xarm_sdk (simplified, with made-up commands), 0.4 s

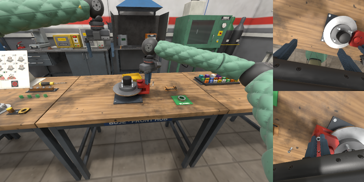R 720 -141 123, 0 0 -100, -58 81 0, 10. L 750 123 288, 0 0 -100, 0 -100 0, 110. Base. Head -6 31. Camera 152 -10 410, 85 -9 -53, -10 -99 0
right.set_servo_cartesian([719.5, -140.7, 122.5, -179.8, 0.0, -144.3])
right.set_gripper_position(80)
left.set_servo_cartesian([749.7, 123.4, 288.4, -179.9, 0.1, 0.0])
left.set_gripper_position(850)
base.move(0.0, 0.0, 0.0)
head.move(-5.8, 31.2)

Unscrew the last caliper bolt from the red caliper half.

right.set_servo_cartesian([719.7, -140.2, 121.9, -179.9, 0.0, -144.8])
right.set_gripper_position(196)
left.set_servo_cartesian([749.8, 123.6, 288.4, -180.0, 0.1, 0.0])
